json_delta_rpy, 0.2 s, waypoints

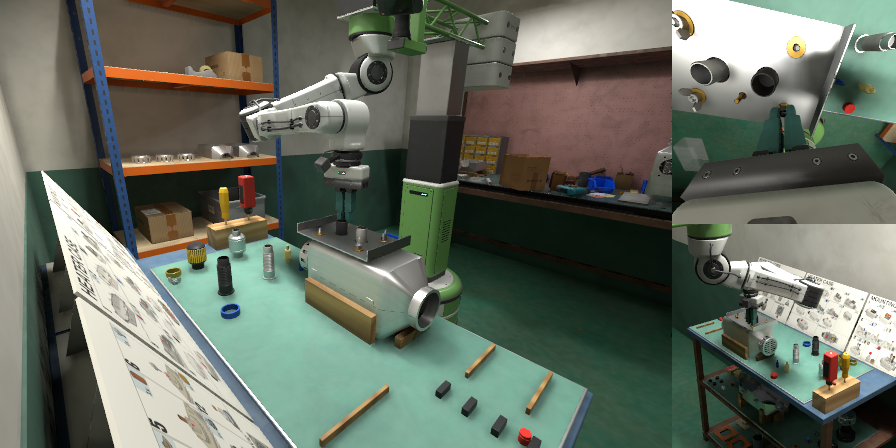R 625 208 192, 0 1 -100, 35 -94 -1, 9. Base. Camera 1144 731 407, -65 -70 -30, -74 68 2

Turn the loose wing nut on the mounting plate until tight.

{"arm": {"position": {"x": 1.1, "y": -0.8, "z": -0.3}, "rotation": {"roll": -0.1, "pitch": -0.1, "yaw": -0.9}, "grip": 0.28}}
